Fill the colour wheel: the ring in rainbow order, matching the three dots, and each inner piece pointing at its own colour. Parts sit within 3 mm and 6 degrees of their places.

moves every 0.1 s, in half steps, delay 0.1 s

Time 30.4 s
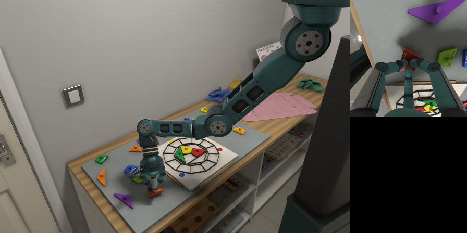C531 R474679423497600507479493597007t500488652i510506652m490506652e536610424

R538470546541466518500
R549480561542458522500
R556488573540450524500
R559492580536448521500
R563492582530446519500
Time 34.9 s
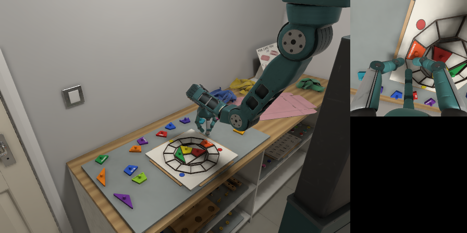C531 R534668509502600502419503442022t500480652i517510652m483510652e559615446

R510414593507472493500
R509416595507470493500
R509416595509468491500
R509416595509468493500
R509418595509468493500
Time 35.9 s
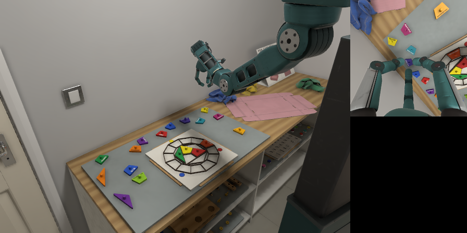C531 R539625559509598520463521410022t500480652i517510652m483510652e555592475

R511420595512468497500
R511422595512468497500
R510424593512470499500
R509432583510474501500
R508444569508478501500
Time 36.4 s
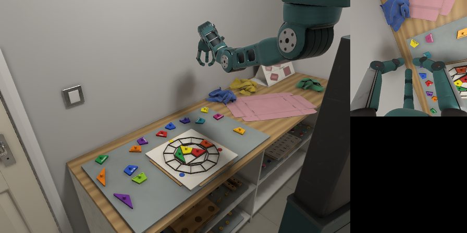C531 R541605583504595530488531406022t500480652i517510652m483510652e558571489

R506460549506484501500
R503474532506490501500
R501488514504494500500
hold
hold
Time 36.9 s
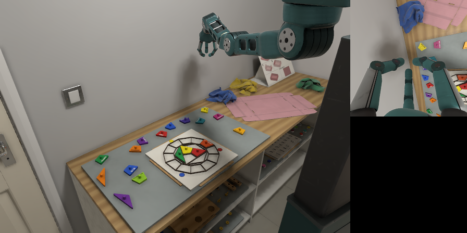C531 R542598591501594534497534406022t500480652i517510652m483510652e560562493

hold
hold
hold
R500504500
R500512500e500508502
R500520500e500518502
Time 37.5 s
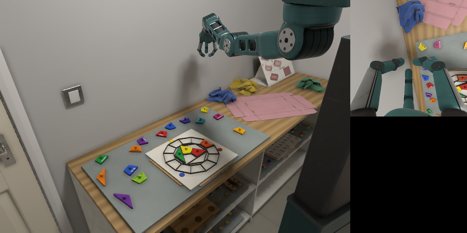C531 R542600591501594534497534406022t500480652i517510652m483510652e560563493

R500528500e500528502
R500534502e500534500
R500542500e500540500
R500548500e500542500
R500546500e500542500
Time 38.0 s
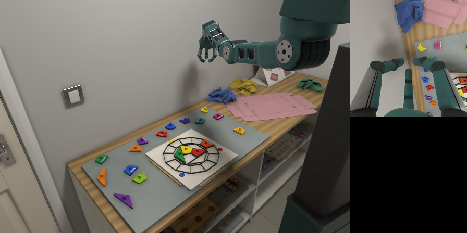C531 R542609591501594534497534406022t500480652i517510652m483510652e560572493

R500546500e500542500
R500540500e500540500
R500538500e500538500
R500536500e500538500
R500538500e500540500
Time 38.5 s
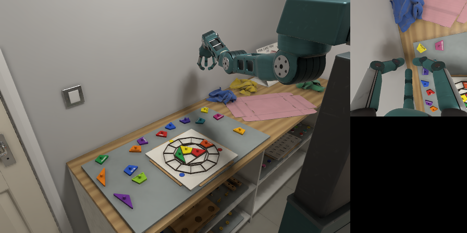C531 R542620591501594534497534406022t500480652i517510652m483510652e560582493

R500538500e500540500
R500542500e500542500
R500540500e500542500
R500544498e500544500
R498538500e500538500
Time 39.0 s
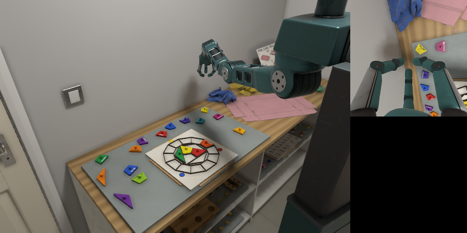C531 R542631591501594534497534406022t500480652i517510652m483510652e560593493

R498538500e500538500
R500538500e500540500
R500540500e500540500
R500542500e500540500
R500540500e500540500
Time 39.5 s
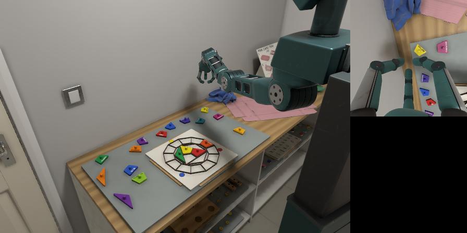C531 R542641591501594534497534406022t500480652i517510652m483510652e560603493

R500540500e500540500
R500540500e500540500
R500538500e500540500
R500538500e500540500
R500540500e500542500
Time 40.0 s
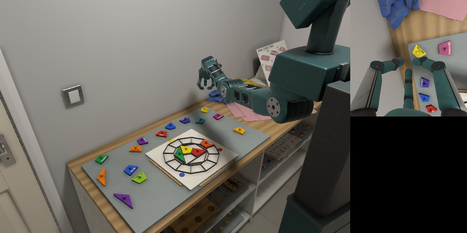C531 R542652591501594534497534406022t500480652i517510652m483510652e560614493

R500542500e500544500
R500546500e500546500
R500544500e500546500
R500546500e500546500
R500544500e500546500
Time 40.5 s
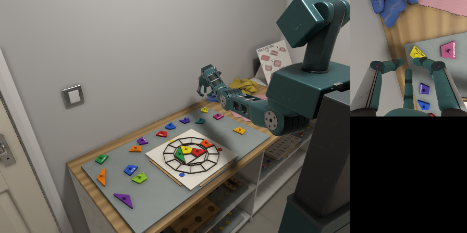C531 R542662591501594534497534406022t500480652i517510652m483510652e560623493

R500548500e500546500
R500544500e500544500
R500542500e500542500
R500538498e500542500
R500534498e500538500
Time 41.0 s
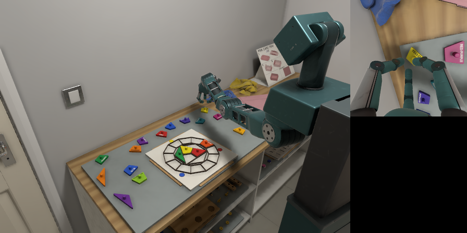C531 R542675591501594534497534406022t500480652i517510652m483510652e560637493

R500526500e500532502
R500518500e500522502
R500508500e500510502
hold
hold
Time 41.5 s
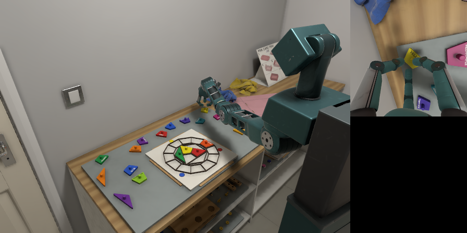C531 R542678591501594534497534406022t500480652i517510652m483510652e560642493

hold
hold
R500518500
R500534498t500502500i498499500m502499500
R500538498t500504500i496498500m504498500
R500530500
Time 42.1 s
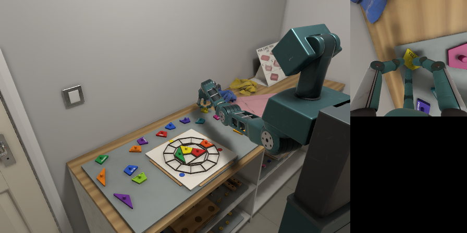C531 R542684591501594534497534406019t500482652i515509652m485509652e560644492

R500518500t500504500i496498500m504498500
Rt500504500i496498500m504498500
R500502500t500504500i496498500m504498500
Rt500499500i496498500m504498500
Rt500502499i497498498m503498498
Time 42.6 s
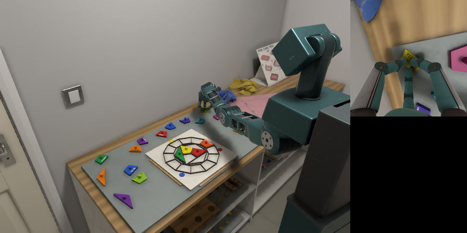C531 R542685591501594534497534406010t500486653i511507653m489507653e560644492

Rt500508496i491495494m509495494
R500500500t500513493i485491490m515492490
R500484500m515491490
R500470500t500512494
R500472500
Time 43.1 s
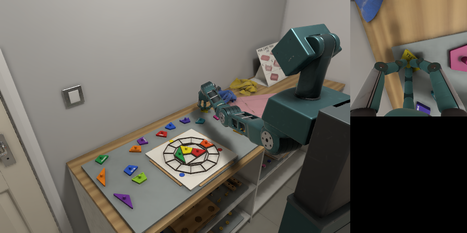C531 R542683591501594534497534406007t500487651i510506652m490506651e560644492

hold
hold
hold
R500498500
R500490500e500490500
R500478500e500478500
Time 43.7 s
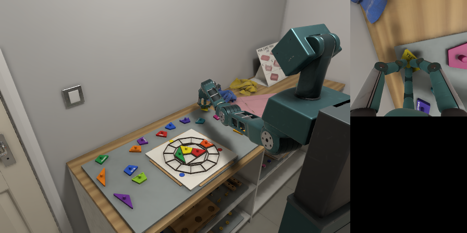C531 R542681591501594534497534406007t500487651i510506652m490506651e560643492

R500466500e500464500
R500458498e500456500
R500448500e500450500
R500442500e500448502
R500442500e500450502
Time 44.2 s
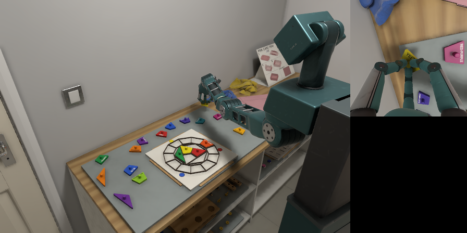C531 R542670591501594534497534406007t500487651i510506652m490506651e560631493

R500454500e500456500
R500460500e500458500
R500458500e500458500
R500458500e500458500
R500456498e500458500
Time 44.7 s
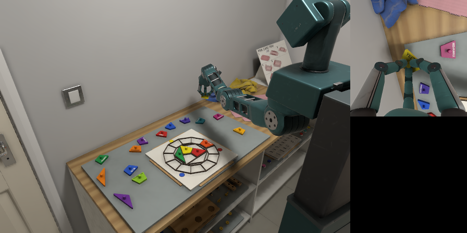C531 R542658591501594534497534406007t500487651i510506652m490506651e560620493

R500456498e500456500
R500456500e500454500
R500456500e500452500
R500454500i486491490m514491491e500454500
R500452500i486491490m514491491e500454500
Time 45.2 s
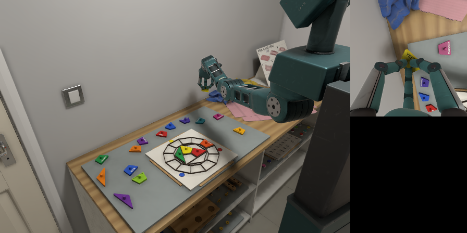C531 R542646591501594534497534406007t500487651i510506652m490506651e560608493

R500456500i486491491m514491491e500454500
R500454500e500454500
R500456500e500456500
R500462500e500458500
R500472500e500462498
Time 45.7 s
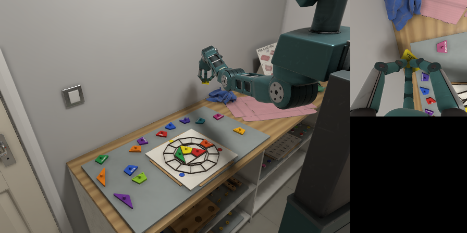C531 R542635591501594534497534406007t500487652i510506651m490506651e560596493

R500484498
Ri486491491m514491491
R500498500i486491491m514491491
Ri486491491m514491491
Ri486490491m514491491
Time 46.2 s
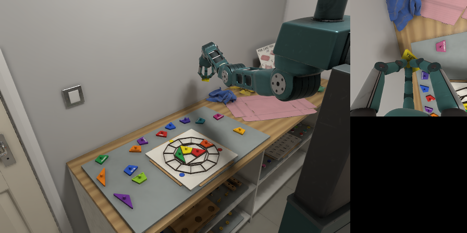C531 R542632591501594534497534406007t500487652i510506651m490506651e560594492

Ri486490491m514491491
R498502496498504502500i486490491m513491491
R493510487493512505500i486490491m513491491
R486518473489526511500i486490491m513491491
R478528456484544517500i486490491m513491491
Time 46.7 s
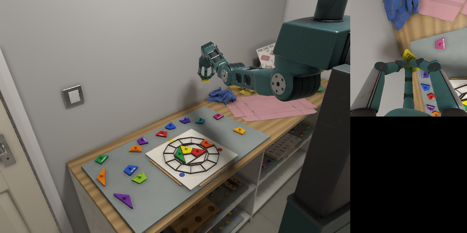C531 R541634588500595530487530405007t500487652i510506651m490506651e559593492

R471534441480560522500i486490491m513491491
R466538433480572526500i486490491m513491492
R462542430481580528500i487490491m513491492
R460546430485582531500i487490491m513491492
R460546432487584531500i487490491m513491491
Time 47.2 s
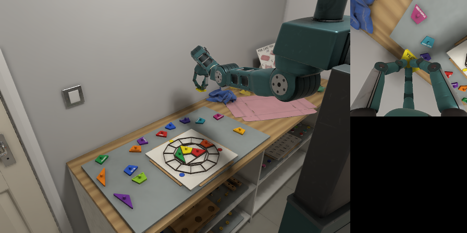C531 R532644571491598517428505430007t500487652i510506651m490506651e551594489

R458548436489584529500i487490491m513491491
R455546440491584529500i487490491m513491491
R453548442493584530500i487490491m513491492
R451548445493584530500i487490491m513491492
R448546449495584528500i487490491m513491492
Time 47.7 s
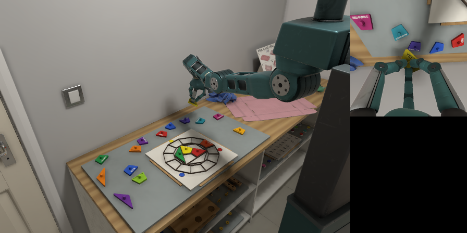C531 R520657556479595522402479498007t500487652i510506651m490506651e546599485

R448548451496584526500i487490491m513491491
R448546453496584522500i487490491m513490491
R448542453496586522500i487490491m513490491
R448536453496584520500i487490492m513490492
R450534449495586516500i487490492m513490492
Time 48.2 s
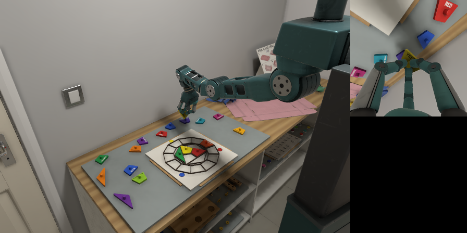C531 R506668543481592535433462564007t500487652i510506651m490506651e542605479

R453526446493586511500i487490492m513490492
R457518440489586509500i487490491m513490491
R462510434481584508500i487490491m513490491
R468502431473584508500i487490491m513490491
R472498427465582507500i487490491m513490491
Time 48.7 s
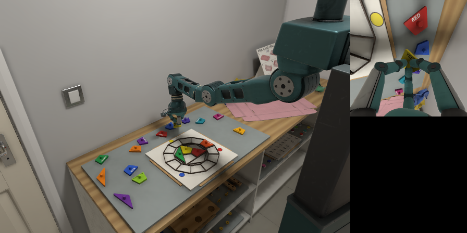C531 R496672527500596529500471596007t500487652i510506652m490506652e537606475

R481498426459576510500i487490491m513490491
R487500424452570516500i487490491m513490491
R499506428450564522500i487490491m513490491
R510514435456550524500i487490491m513490491
R517524447466534523500i487489491m513490491
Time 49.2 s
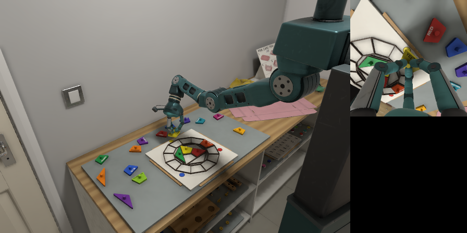C531 R494674507494599490556512582007t500487652i510506652m490506652e544618472

R518528461478520518500i487489491m513490491
R512526479489512513500i487489491m513490491
R505516492i487489491m513490491
R500506498498500502500i487489491m513490491
Ri487489491m513490491
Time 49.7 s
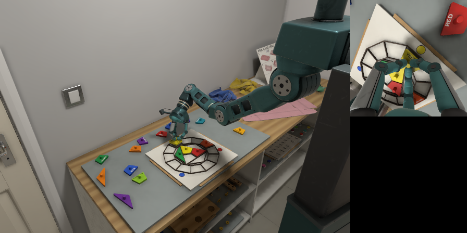C531 R496678501483597480562526574007t500487652i510506652m490506652e551627469

Ri487489491m513490491
R502502500i487489491m513490491
R502510502498498502500i487489491m513490491
R502514502496496504500i487489491m513490491
R500514502i487489491m513490491
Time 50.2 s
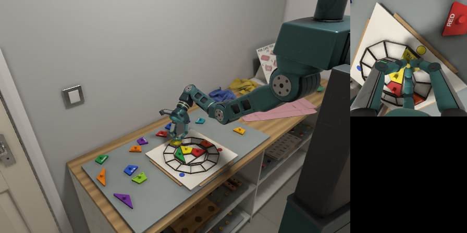C531 R496680501482596478560528574007t500487652i510506652m490506652e551625470

R500512500t500507496i492493495m508494495
R500510500t500501499i499499499m501499499
R500508500t500499500i501500500m499500500
R500506500t500499500i501501500m499501500
Rt500498500i501501500m499501500
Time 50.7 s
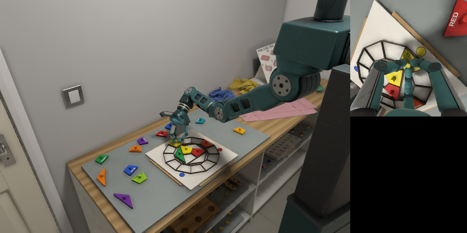C531 R496683501482596478560529575011t500486652i512507652m488507652e551624471

Rt500498500i502501500m498501500
R500502500t500496500i503502500m497502500
Rt500497500i504502500m496502500
hold
R500496500i503502500m497502500
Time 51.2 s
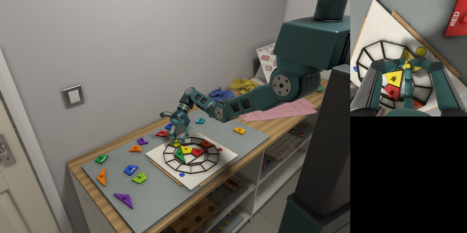C531 R496683501482596478560529575018t500481652i514508651m486508651e550624471

R500484500m497502500
R496472496m498501500
R489464487i501500501m499500501
R475462466502498500500t500499501
R454468436506494499500
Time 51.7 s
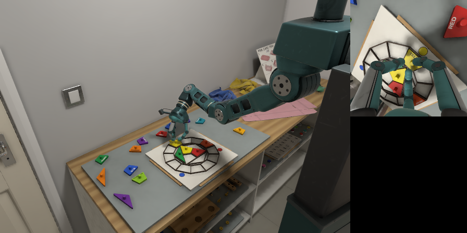C531 R494676498482596478560528575022t500481652i517510652m483510652e550627468

R436478406508490497500
R430488391508486497500
R428494385508484497500
R430496385508482497500
R430496385508482497500
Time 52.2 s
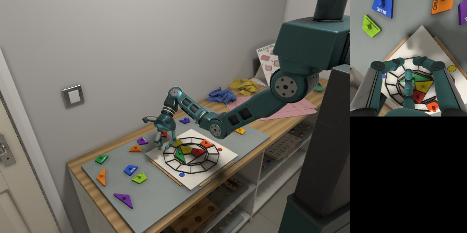C531 R477673471487598484550520584023t500480653i517510653m483510653e542634452

R430500383510482497500
R430502383510482499500
R430504383508482499500
R428504385508482499500
R428508385510482501500
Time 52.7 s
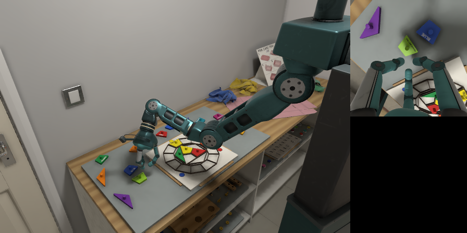C531 R459673441492599491536511592023t500480653i517510653m483510653e530632437

R432510389510484501500
R439514398508486501500
R449516415506488501500
R467520443504492502500
R481518468502496502500
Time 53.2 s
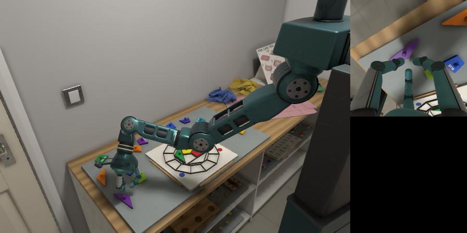C531 R445677417492600498525504597023t500480653i517510653m483510652e519625425

R493510489
hold
hold
hold
R500516500t500502500i498499500m502499500
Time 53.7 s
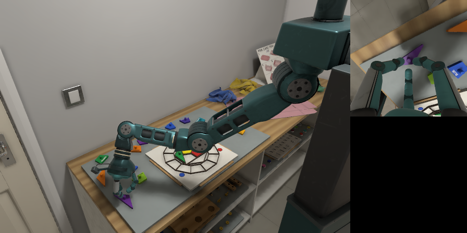C531 R444679415492600498525504597023t500480653i517510653m483510652e519624424

R500530502500498500500t500506500i495497500m504497500
R500534502
R500526502t500506500i495497500m505497500
R502516500t500506500i495497500m505497500
R500508500t500506500i495497500m505497500
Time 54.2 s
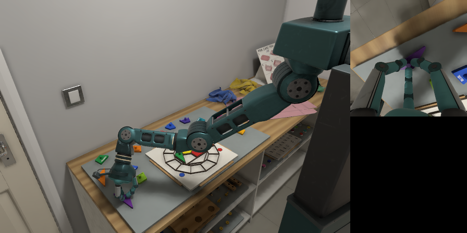C531 R444685415492600497524504597010t500487653i512507653m488507653e518624424

Rt500503498i496498498m504498498
Rt500507495i490494493m510494493
Rt500512492i484491489m516491489
Rt500513493i483490489m516491490
R500500500i484491490
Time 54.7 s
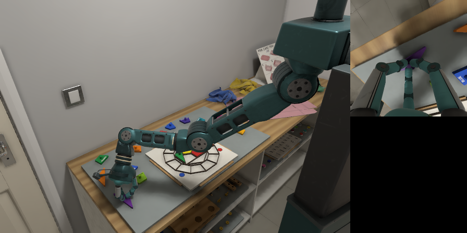C531 R444686415492600498524504597007t500489652i510506652m489506652e518624424

R502492500
R502482500
R506470503500504500500
R511462507502508502500
R528460519502520502500
